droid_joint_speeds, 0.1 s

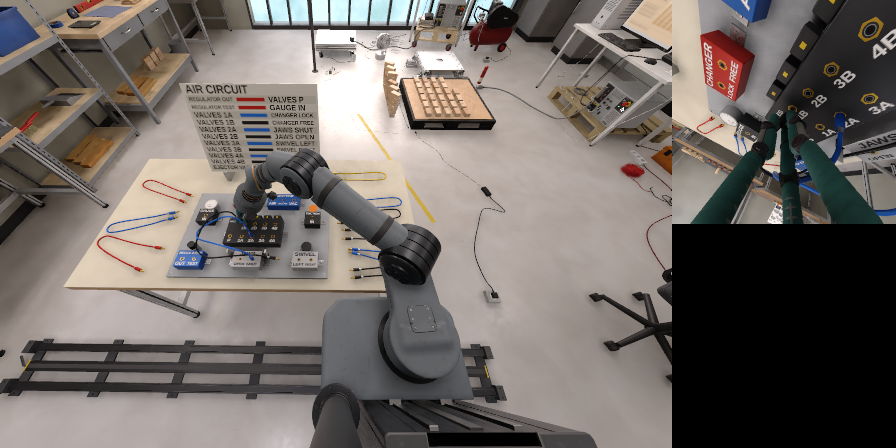R joints -4 -51 67 64 26 29 -144, 515 547 70, 8 50 -86, -25 -83 -50, 15. Torso joints 827. Base. Head 0 57. Camera 9 168 816, 54 0 -84, 0 -100 0

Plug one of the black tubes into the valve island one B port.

[0.00, 0.00, -0.06, 0.03, -0.04, 0.03, 0.02, 1.00, 0.000, 0.000, 0.000, 0.00, 0.00, 0.00]
